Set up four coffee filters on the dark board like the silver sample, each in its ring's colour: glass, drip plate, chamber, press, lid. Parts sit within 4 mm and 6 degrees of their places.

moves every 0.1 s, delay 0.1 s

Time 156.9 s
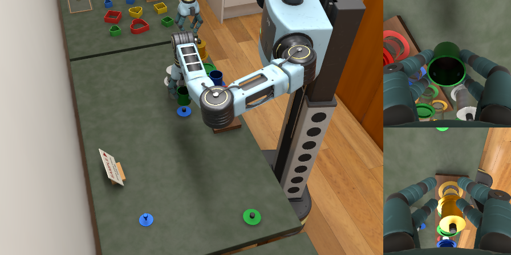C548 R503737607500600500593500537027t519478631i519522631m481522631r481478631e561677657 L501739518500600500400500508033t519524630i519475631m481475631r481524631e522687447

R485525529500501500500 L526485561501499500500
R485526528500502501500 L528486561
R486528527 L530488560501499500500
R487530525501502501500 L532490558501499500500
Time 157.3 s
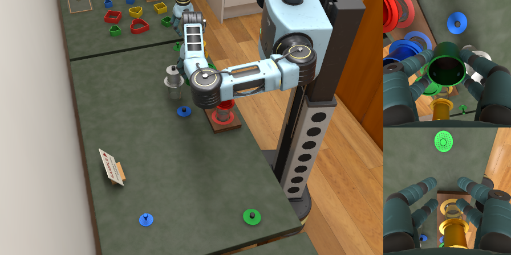C548 R497746617501600499594500535027t519478631i519522631m481522631r481478631e561679657 L510735539500600500400500507033t519524630i519475631m481475631r481524631e517686465

R489532522 L532496555
R491533518 L531501548501499500500
R495529512 L524508535501499500500
R498521506500501501500 L517511521
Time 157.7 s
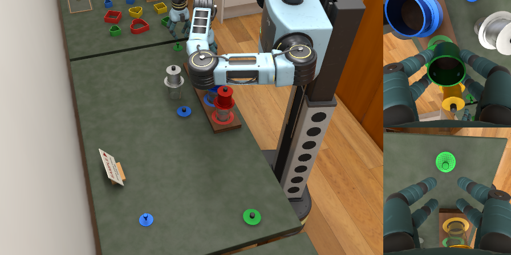C548 R494757624501600500594499534027t519478631i519522631m481522631r481478631e559680656 L520734557500600500400500505033t519524630i519475631m481475631r481524631e517686482

R500512501 L509509509
hold
R501501499
hold
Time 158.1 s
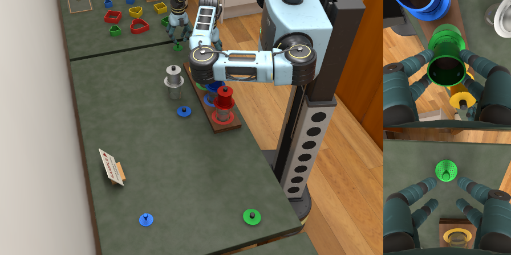C548 R493762625500600500594500533027t519478631i519522631m481522631r481478631e559681656 L522736561500600500400500505033t519524630i519475631m481475631r481524631e518687484

L501500500
hold
hold
hold
R501498498 L501500497
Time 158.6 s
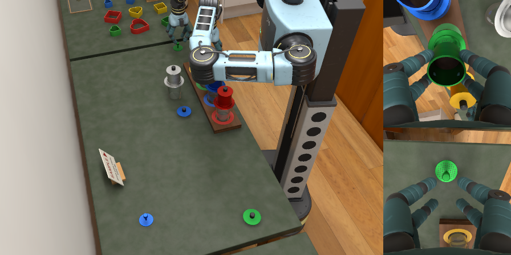C548 R493762626500600500594500533027t519478631i519522631m481522631r481478631e559681656 L522737561500600500400500505033t519524630i519475631m481475631r481524631e518687484

R501498497
hold
hold
hold
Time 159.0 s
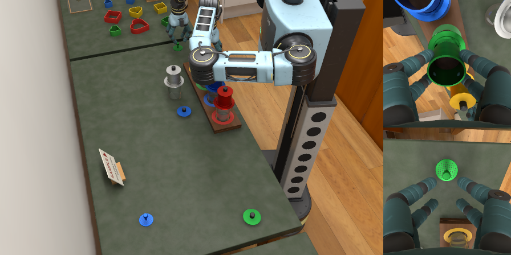C548 R493761625500600500594500533027t519478631i519522631m481522631r481478631e559681656 L522737560500600500400500505033t519524630i519475631m481475631r481524631e518687484

hold
R501510498t500505500i500495500m500495500r500505500e492498498 L501504499
R501519497e491499497 L501508499
R501523498t500505500m500495500e489502496 L501512499
R501520498t500505500i500495500m500495500r500505500 L501513499
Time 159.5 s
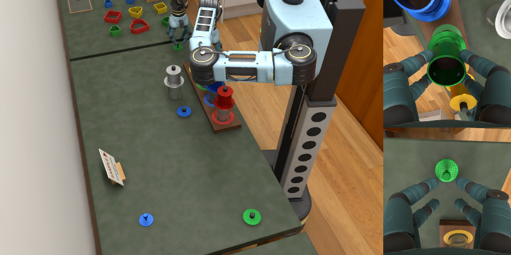C548 R493765625500600500594500533019t518482631i519518631m481518631r481482631e556681656 L522738560500600500400500505033t519524630i519475631m481475631r481524631e518688484

R501514499t500505500i500495500m500495500r500505500 L502511499
R501508499t500505500m500495500r500505500 L502508499
Rt500505500i500495500m500495500r500505500
Rt500499500i500501500m500495500r500505500
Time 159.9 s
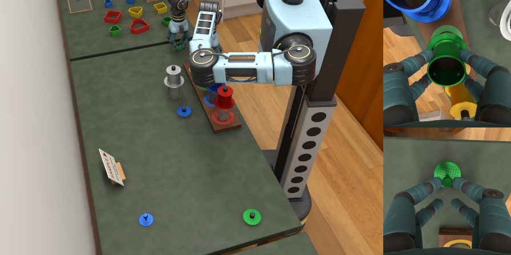C548 R493770624500600500594500533011t518487631i519514631m481512631r481487631e555682655 L523742560500600500400500505033t519524630i519475631m481475631r481524631e518689484

Rm500495500r500505500
Ri500500499m500495500r500505500
Rm500495500r500505500
Rt500503499i500496499m500497499r500502499
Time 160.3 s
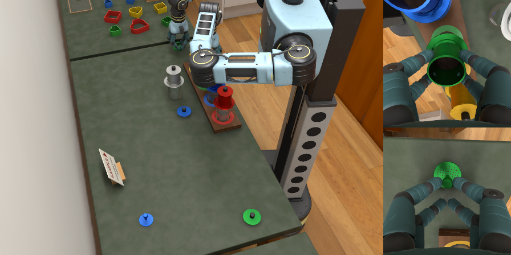C548 R493770624500600500594500533013t518486631i519515631m481507631r481492631e555682655 L522742561500600500400500505033t519524630i519475631m481475631r481524631e518689484

Rt500508497i500489496m500490495r500509495 L501500499t500494498i501511497m501511497r501491497
Rt500512495i500482493m500483491r500516491 Lt500501500i500501500m500501500r500501500
Rt500513494i500481491m500482489r500518490 Lt500502500i500498500m500498500r500502500
R501498499t500512495 Lt500503500i500496500m500496500r500503500
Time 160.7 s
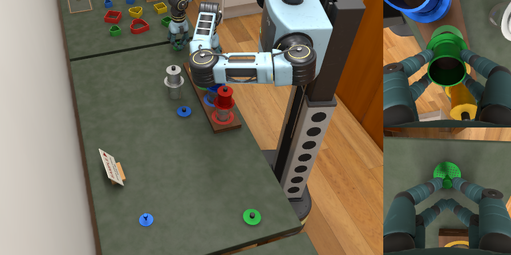C548 R493770624500600500594500533008t518488630i519513631m481505630r481494630e555682655 L522743561500600500400500505036t519526631i519473631m481474631r481526631e518689484

R500494496m500483490 L501496499t500508500i500491500m500491500r500508500
R496488489 L501492499t499510500i500491500m500491500r500510500
R492482479 L501484497t499506500i500495500m500495500r500506500
R488476467 L501476492
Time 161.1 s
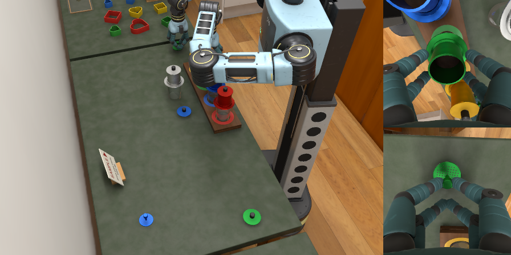C548 R492767622500600500594500533008t518488630i519513630m481505630r481494630e554681655 L522740561500600500400500505053t519535631i519465631m481465631r481534631e518688484

R487473459 L499472479
R488471453500501500500 L496473460500499500500
R491470452 L492480444
R495469451 L489489434
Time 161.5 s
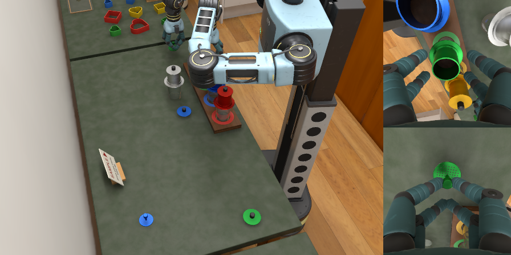C548 R487758608500600500595500532008t518488630i519513630m481505630r481494630e546680651 L521732550499600501400499504053t518535631i519465631m481465631r481534631e517685473

R499469451 L487498430
R502469452 L486504429
R507469453500501499500 L484508429
R511469454e480488485 L482511430
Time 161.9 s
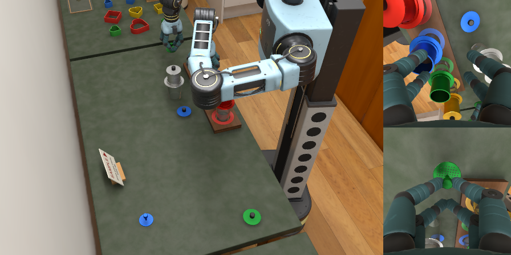C548 R487748592500600500595500532008t518488630i519513630m481505630r481494630e539677646 L516732527499600501400499504053t518535631i519465631m481465631r481534631e520686451

R516469454e480487483 L480513431499499500500
R520469456e483486485 L479514432
R525470458 L478516432
R529470460500501500500 L476516433
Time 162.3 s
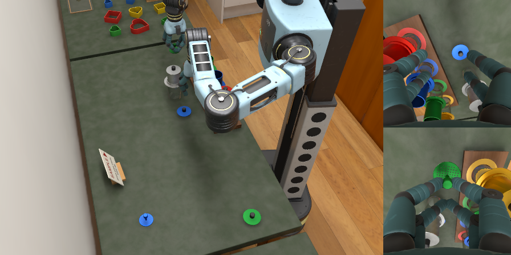C548 R493738577500600500595500531008t518488630i519513630m481505630r481494630e533673641 L509737505500600501400500503053t518535631i519465631m481465631r481534631e531687431

R533472463 L474517434499499500500
R536473465 L472518436
R540476469 L471519437
R544478472 L470520438
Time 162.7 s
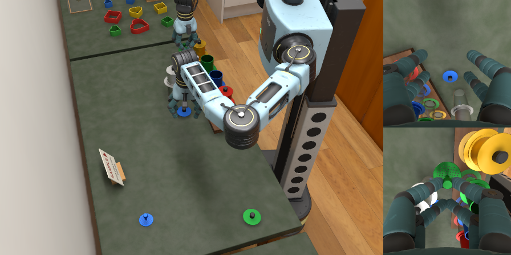C548 R504729565499600501595501531008t518488630i519513630m481505630r481494630e529669637 L499743484500600501400500502053t518535631i519465631m481465631r481534631e543687420

R547483475499501499500 L469521442
R550490478 L470522448
R545498483e493493490 L475521459499499501500
R533506490 L482519471
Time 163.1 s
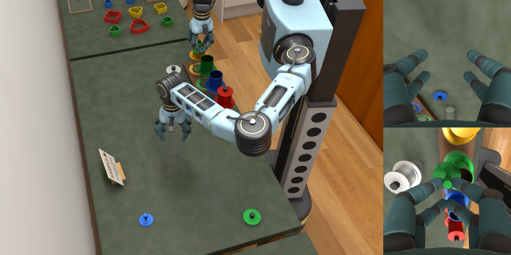C548 R520725557499600500595501530008t518488630i519513630m481505630r481494630e527666633 L489750465500600501400500502053t518535631i519465631m481465631r481534631e548688416

R519509495 L490514484
R509507499
L499503499
hold
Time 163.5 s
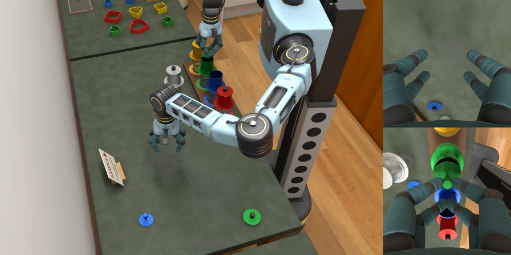C548 R524727556500600500595500530008t518488630i519513630m481505630r481494630e526666632 L487754461500600501400500501053t518535631i519465631m481465631r481534631e548689416

hold
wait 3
R501501502 L501499502
hold
hold
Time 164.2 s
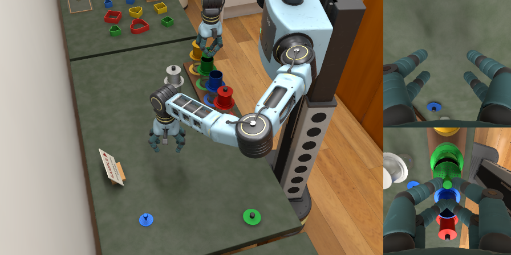C548 R524727556500600500595500530008t518488630i519513630m481505630r481494630e526666632 L487754461500600500400500501053t518535631i519465631m481465631r481534631e548689416

hold
Rt500511496i500481491
hold
hold
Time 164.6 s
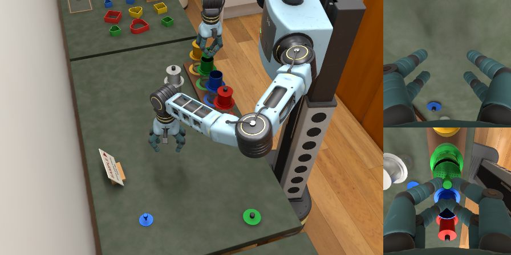C548 R524727556500600500595500530008t518488630i519513630m481505630r481494630e526666633 L487754462500600500400500501053t518535631i519465631m481465631r481534631e548689416

R500504500
R500509500
R500515500
R501519501
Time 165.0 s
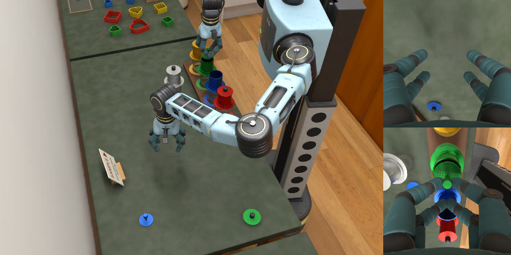C548 R524730556500600500595500530008t518488631i519513630m481505630r481494630e526667632 L487754462500600500400500501053t518535631i519465631m481465631r481534631e548689416

R501521501
R501521500
R501517500
R501511500
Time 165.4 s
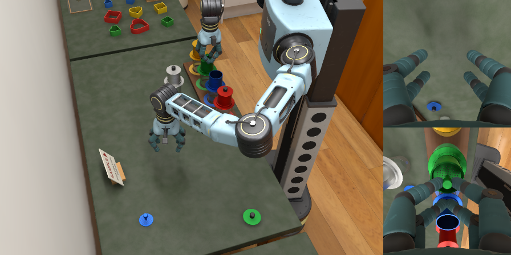C548 R524737556500600500595500530008t518488631i519513630m481505630r481494630e525671632 L487754462500600500400500501053t518535631i519465631m481465631r481534631e548689416

R501506501
hold
hold
hold
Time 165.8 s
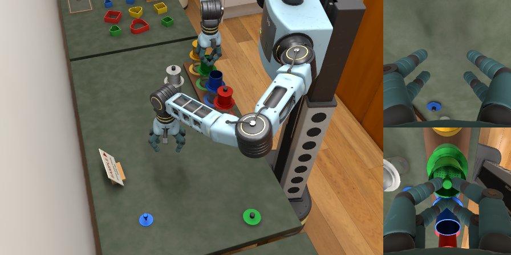C548 R524738556500600500595500530008t518488631i519513630m481505630r481494630e525672632 L487754462500600500400500501053t518535631i519465631m481465631r481534631e548689416

R501498500t500508497i500485494m500487494r500513494
R502497500t500503499i500495498m500496498r500504498
R502496500t500499500i500501500m500501500r500499500
R502495500t500497500i500503500m500503500r500497500
R501492500t500496500i500504500m500503500r500496500
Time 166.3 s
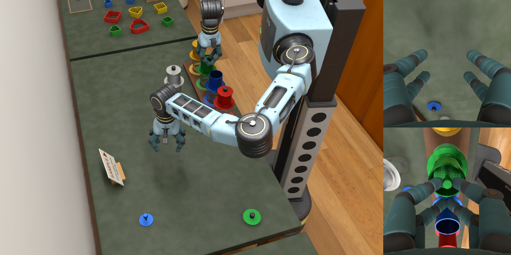C548 R524738556500600500595500530011t518487631i519514631m481506631r481492631e525671632 L487754462500600500400500501053t518535631i519465631m481465631r481534631e548689416

R501488500
R502482500t500499500i500501500m500507500r500495500
R502479501i500499500m500507500r500495500
R501482501m500506500
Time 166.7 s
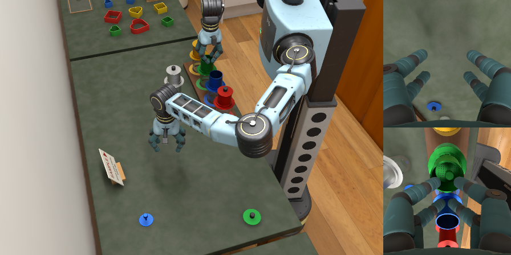C548 R524733556500600500595500530017t518484631i519517631m481511631r481488630e525669632 L487754462500600500400500501053t518535631i519465631m481465631r481534631e548689416

hold
Rr500498500
hold
hold
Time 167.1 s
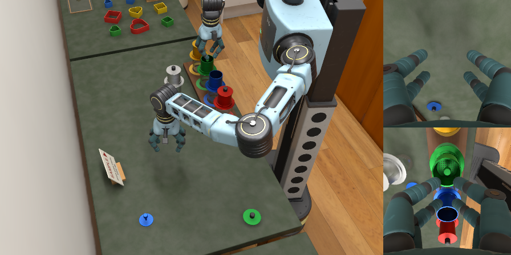C548 R524730556500600500595500530016t518484631i519516631m481515631r481484631e526668632 L487754462500600500400500501053t518535631i519465631m481465631r481534631e548689416

R496495493500501500500t500493500i500507500m500508500r500493500 L498499491t500488500i500512500m500512500r500488500
R490492484500503500500e490491484 L494500479
R480498470500508500500m500506500e481493469 L489500465t500495500i500505500m500505500r500496500
R473509459500513500500 L486501454t500496499i500507498m500507498r500493498
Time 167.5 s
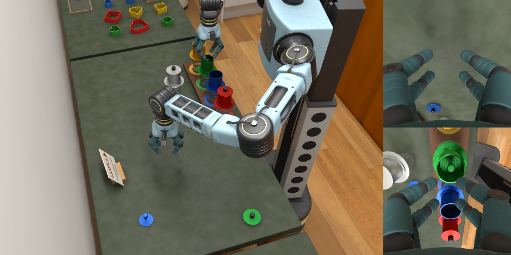C548 R521728552500600500596500527028t519478631i519522631m481522631r481478631e523666628 L485754456500600501400500501034t518525631i519474631m481474631r481525631e549689415

R468521453500517500500 L485501447t500497500i500504500m500504500r500497500
R467528452500519501500 L485501445t500496500i500508499m500507499r500492499
R468533453499520501500 L485501445499499500500t500492498i500513497m500513497r500487497
R469537455499520501500 L484502446t500498500i500503500m500503500r500497500
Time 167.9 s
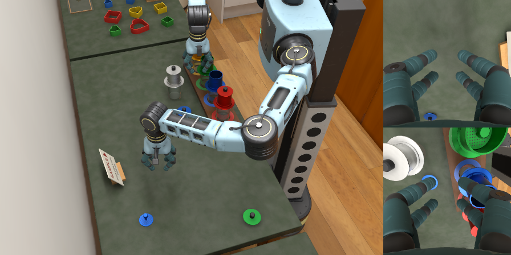C548 R510736536501600501600499507029t519477631i519523631m481523631r481477631e514669611 L479754438500600501400500501022t518520630i519482630m481482630r481518630e552688414

R471542458499520501500 L484503446t500502501i500496501m500496501r500504501
R474546462499520501500 L484504446m500493502
R479550470499520502500 L484508447
R485550478499519502500 L486511450
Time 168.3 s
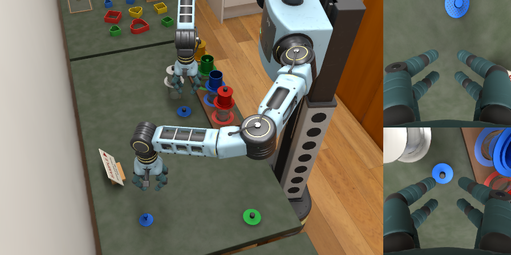C548 R501751523501600501599499484030t519477631i519523631m481523631r481477631e511678596 L474756420500600501400500501026t518522631i519479631m481479631r481521631e549688415

R491543488499516502500 L490514463
R496532495499513501500 L494514477499499501500
R499519499 L498510489
hold
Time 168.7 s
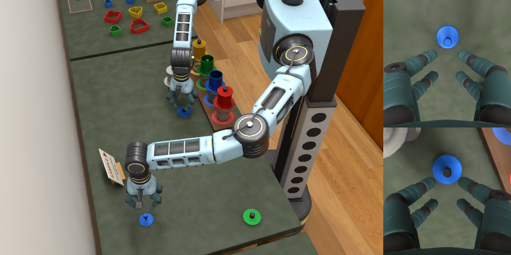C548 R498763519501600501595500468030t519477631i519523631m481523631r481477631e511684591 L471761410500600501400500500027t518522631i519479631m481478631r481522631e546690418

hold
L501499501
hold
hold
R501499501
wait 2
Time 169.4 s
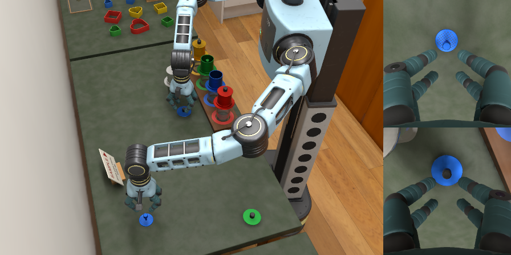C548 R498764519500600500595500467030t519477631i519523631m481523631r481477631e511685591 L471761409500600500400500500027t518522631i519479631m481478631r481522631e546691418

R502498501
hold
R501499501
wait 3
R501510501t500505500i500496500m500495500r500504500 L502509501t500495500i500504500m500505500r500496500
